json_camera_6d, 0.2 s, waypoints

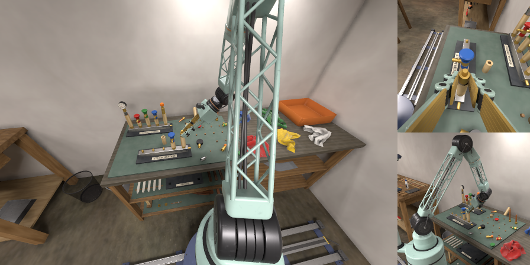R -90 0 858, -69 61 38, -17 -65 74, 26. Base. Head -45 41. Camera 766, 0 -75 -66
{"arm": {"position": [-0.090, 0.000, 0.858], "rotation": [-0.702, -0.447, -0.555, -0.167, -0.654, 0.738], "gripper": 0.026}, "base": [0.000, 0.000, 0.000], "head": [-0.792, 0.723]}

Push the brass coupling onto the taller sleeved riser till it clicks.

{"arm": {"position": [-0.089, -0.001, 0.857], "rotation": [-0.697, -0.452, -0.556, -0.168, -0.651, 0.740], "gripper": 0.035}, "base": [0.000, 0.000, 0.000], "head": [-0.791, 0.723]}
